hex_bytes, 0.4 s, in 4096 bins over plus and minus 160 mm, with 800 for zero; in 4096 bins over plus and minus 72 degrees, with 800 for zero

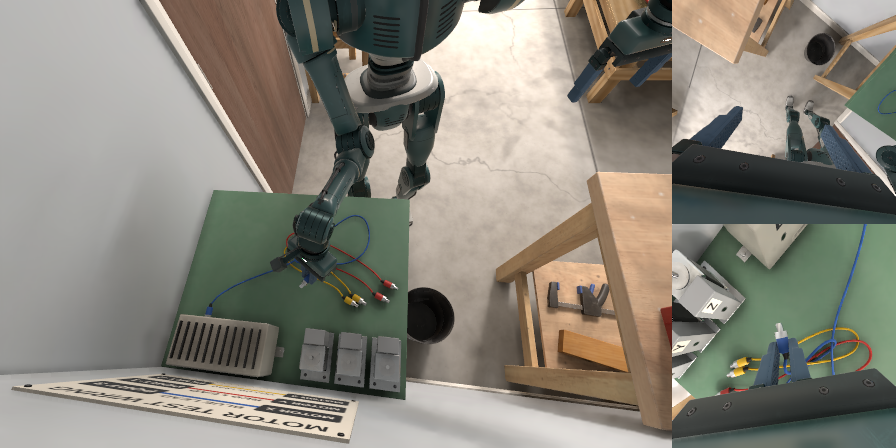R -142 743 183, -22 94 -24, -75 0 66, 15. L 453 467 455, 0 100 0, -97 0 -22, 110. Base. Camera 838, -9 91 39, 99 10 0

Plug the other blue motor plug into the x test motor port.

5F33427C987F7F169FFFF800800800800800800000800800800
